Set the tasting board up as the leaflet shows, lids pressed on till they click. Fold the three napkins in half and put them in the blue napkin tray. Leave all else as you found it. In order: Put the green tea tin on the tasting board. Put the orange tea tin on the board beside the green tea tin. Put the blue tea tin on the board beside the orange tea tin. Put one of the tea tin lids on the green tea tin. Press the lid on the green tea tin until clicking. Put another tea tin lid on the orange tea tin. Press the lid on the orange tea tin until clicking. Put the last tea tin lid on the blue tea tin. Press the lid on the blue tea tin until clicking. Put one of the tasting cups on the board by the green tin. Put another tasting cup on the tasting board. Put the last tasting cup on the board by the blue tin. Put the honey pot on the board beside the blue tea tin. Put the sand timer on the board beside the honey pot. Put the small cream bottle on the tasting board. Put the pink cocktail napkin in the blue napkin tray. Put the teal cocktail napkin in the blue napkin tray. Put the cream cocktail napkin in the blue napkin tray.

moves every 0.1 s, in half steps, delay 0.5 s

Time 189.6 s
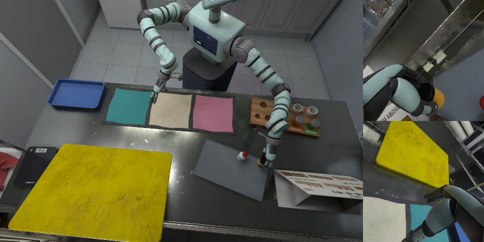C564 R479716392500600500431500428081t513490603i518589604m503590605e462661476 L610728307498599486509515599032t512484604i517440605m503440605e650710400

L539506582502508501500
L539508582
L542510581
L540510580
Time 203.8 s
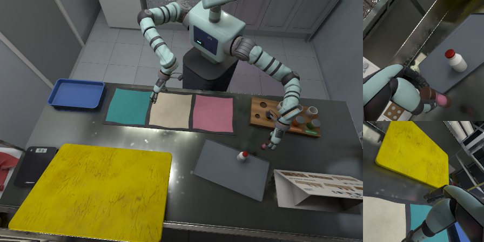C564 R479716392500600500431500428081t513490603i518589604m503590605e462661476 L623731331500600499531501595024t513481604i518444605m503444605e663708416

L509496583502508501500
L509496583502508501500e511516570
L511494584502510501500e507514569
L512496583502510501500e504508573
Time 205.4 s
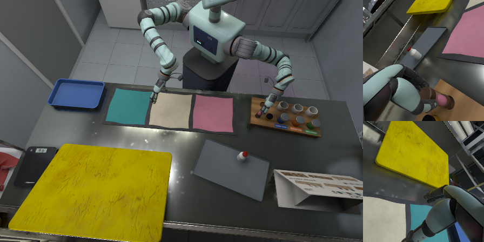C564 R479716392500600500431500428081t513490603i518589604m503590605e462662476 L629738382500600500547500588024t513481604i517444605m504444605e668721463

L500506500
L502506501
L501506503
L499506504
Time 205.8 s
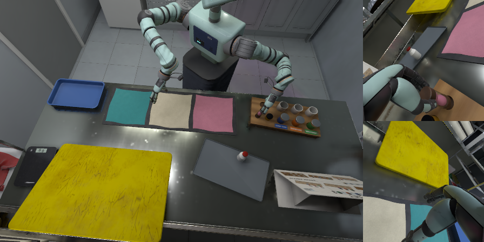C564 R479716392500600500431500428081t513490603i518589604m503590605e462662476 L629738382500600500547500588024t513481604i518444605m504443605e668721463

L499506504e491518499
L499506502e492522502
L499506502e494512501
L501506503e497510505
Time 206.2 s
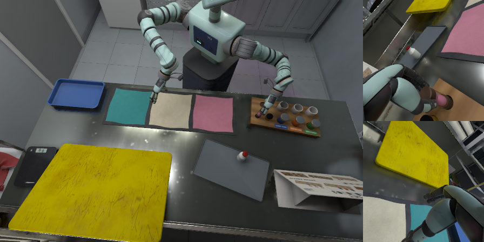C564 R479716392500600500431500428081t513490603i518589604m503590605e462662476 L629740382500600500547500588024t513481604i518444605m504443605e668723464

L501508503e497510505
L501508503
L501506503
L499502502
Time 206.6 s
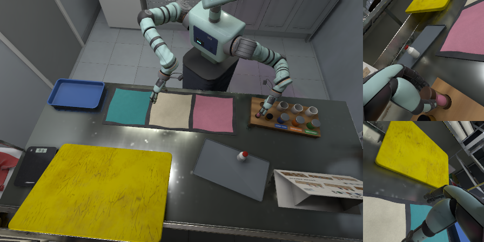C564 R479716392500600500431500428081t513490603i518589604m503590605e462661476 L629742382500600500547500588024t513481604i518444605m504443605e666726464

L501502503t501491498i500506499
Lt501490497i500506498m500503499
Lt501488497i499507498m500504499
Li499507498
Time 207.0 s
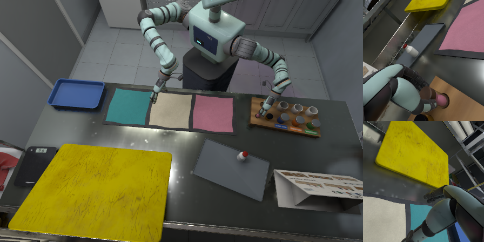C564 R479716392500600500431500428081t513490603i518589604m503590605e462662476 L629744382500600500547500588024t513481604i518444605m504443605e665727465

hold
Lt500490498
Lt500496499i500503499m500502499
Lt500501500i500499500m500499500
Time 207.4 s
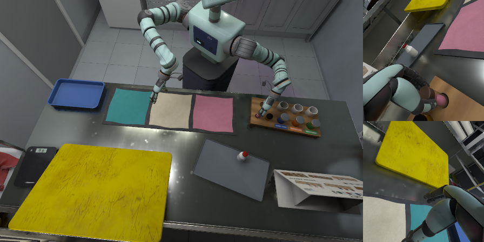C564 R479716392500600500431500428081t513490603i518589604m503590605e462662476 L629745382500600500547500588023t514480604i518445605m504443604e665728465

hold
Lt500501500i500498500m500498500
Lt500502500i500498500m500497500
Lt500504500i500496500m500496500
Lt500510500i500489500m500490500
Lt500507500
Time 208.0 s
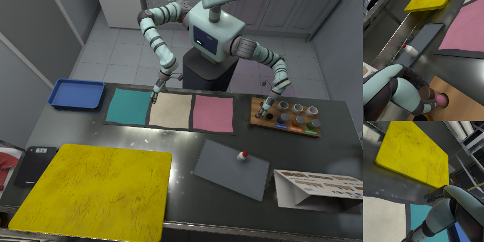C564 R479716392500600500431500428081t513490603i518589604m503590605e462662476 L629745382500600500547500588026t514482604i518443605m503442605e665728465

Lt499505500i500493500
hold
hold
Lm500499501
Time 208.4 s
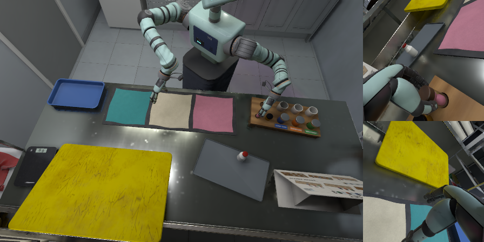C564 R479716392500600500431500428081t513490603i518589604m503590605e462662476 L629745382500600500547500588036t513486604i518438605m503437605e665728465

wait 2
L499484502
L499468502
L499454502
L496446495497498501500
L488450475
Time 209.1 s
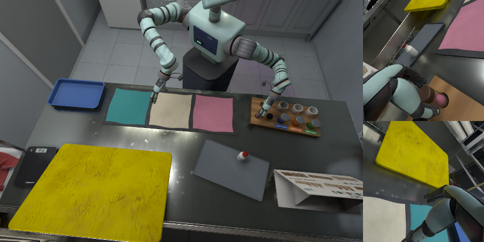C564 R479716392500600500431500428081t513490603i518589604m503590605e462662476 L629745382500600500547500588048t513491604i518431605m503430605e665728465

L478458454500496500500e516468429
L471470435500494500500
L466480425500494500500
L465484423500494500500
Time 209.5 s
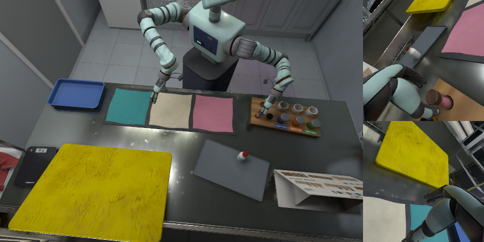C564 R479716392500600500431500428081t513490603i518589604m503590605e462662476 L628736381500600500546500589048t513491604i518431605m503430605e669720462

L463484422497494501500e485484411
L463484422497494501500
L463484422497494501500
L459486424
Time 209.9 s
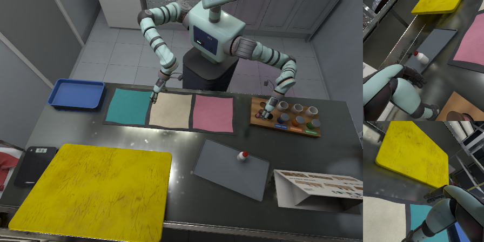C564 R479716392500600500431500428081t513490603i518589604m503590605e462662476 L623730367500600500543500590048t513491604i518431605m503430605e671713444

L455488427497498501500
L454488428
L451488429
L447488431
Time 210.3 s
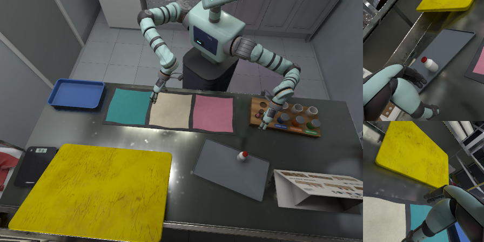C564 R479716392500600500431500428081t513490603i518589604m503590605e462661476 L614727349500600500539500592048t513491604i518431605m503430606e668707425

L447490431
L451496436
L460504444e453460454
L477520466
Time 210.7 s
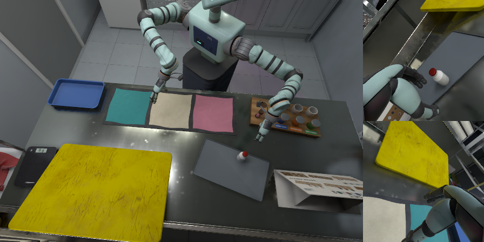C564 R479716392500600500431500428081t513490603i518589604m503590605e462661476 L604725333500600500538500592048t513491604i518431605m503430606e660698409

L492534487
L500536500
L501526506
L499512504
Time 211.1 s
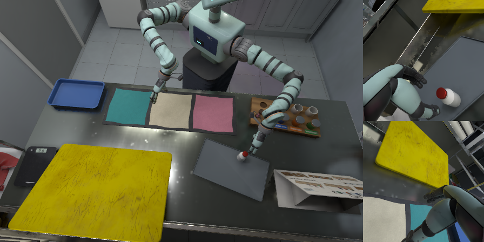C564 R478716392500600500431500428081t513490603i518589604m503590605e462661476 L594725318500600500538500592048t513491604i518431605m503430606e649687397

L499502504
hold
hold
L502500504
